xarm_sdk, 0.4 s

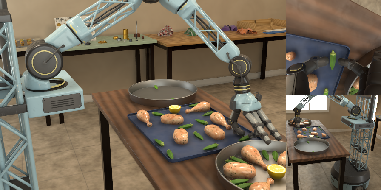R 744 -362 18, 3 -18 -98, 15 -97 19, 25, tips 0 -25 158, 30 122 159, 0 23 160, -30 125 156. Base. Camera -92 -1344 604, 36 88 -31, 92 -39 -3
arm.set_servo_cartesian([743.8, -362.0, 17.7, 169.2, -0.3, 9.0])
arm.set_gripper_position(137)
arm.move_thumb(0.0, -25.3, 157.8)
arm.move_index(30.3, 122.3, 159.2)
arm.move_middle(0.0, 22.6, 159.7)
arm.move_ring(-30.3, 125.1, 156.4)
base.move(0.0, 0.0, 0.0)

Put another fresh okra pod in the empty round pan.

arm.set_servo_cartesian([743.9, -362.0, 11.5, 169.2, -0.4, 9.1])
arm.set_gripper_position(83)
arm.move_thumb(0.0, -20.3, 157.8)
arm.move_index(30.3, 124.3, 157.2)
arm.move_middle(0.0, 17.6, 159.7)
arm.move_ring(-30.3, 125.2, 156.3)
base.move(-0.1, 0.0, 0.0)
